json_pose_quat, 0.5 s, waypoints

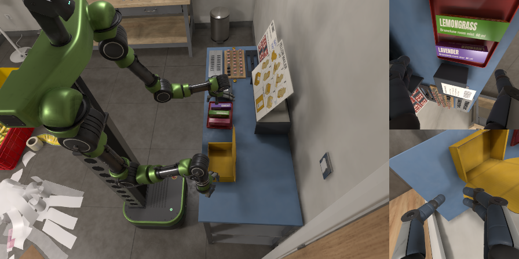R 496 -212 1020, 31 31 -90, 25 88 40, 33, tips 0 -26 145, 12 24 146, -12 24 146. L 535 409 903, 25 25 -94, -97 10 -23, 126, tips 0 86 138, 12 -85 140, -12 -85 140. Base. Camera 525 -635 2155, -10 54 -83, 99 5 -9
{"right": {"position": [0.496, -0.212, 1.020], "rotation": [0.133, 0.158, 0.961, 0.184], "gripper": 0.033, "thumb": [0.000, -0.026, 0.145], "index": [0.012, 0.024, 0.146], "middle": [-0.012, 0.024, 0.146]}, "left": {"position": [0.535, 0.409, 0.903], "rotation": [0.178, -0.671, 0.720, 0.006], "gripper": 0.126, "thumb": [0.000, 0.086, 0.138], "index": [0.012, -0.085, 0.140], "middle": [-0.012, -0.085, 0.140]}, "base": [0.000, 0.000, 0.000]}

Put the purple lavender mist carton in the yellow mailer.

{"right": {"position": [0.496, -0.211, 1.020], "middle": [-0.012, 0.023, 0.146]}, "left": {"position": [0.537, 0.419, 0.854], "rotation": [0.058, -0.700, 0.710, 0.055], "thumb": [0.000, 0.086, 0.139], "index": [0.012, -0.085, 0.139], "middle": [-0.012, -0.086, 0.140]}}
